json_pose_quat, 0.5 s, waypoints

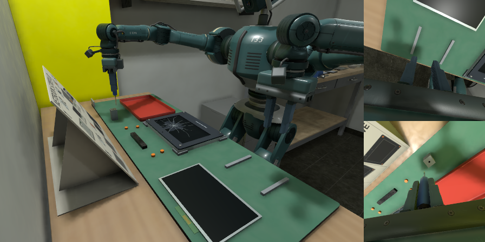R 617 -213 159, 0 1 -100, -43 -90 -1, 17. L 398 378 181, 0 0 -100, 15 -99 0, 30. Base. Camera 834 639 392, -49 -77 -41, -84 53 2
{"right": {"position": [0.617, -0.213, 0.159], "rotation": [0.003, -0.976, 0.219, 0.001], "gripper": 0.017}, "left": {"position": [0.398, 0.378, 0.181], "rotation": [0.000, -0.997, -0.073, 0.001], "gripper": 0.030}, "base": [0.000, 0.000, 0.000]}

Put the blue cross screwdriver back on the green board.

{"right": {"position": [0.624, -0.235, 0.158], "rotation": [0.001, -0.967, 0.254, 0.001], "gripper": 0.000}}
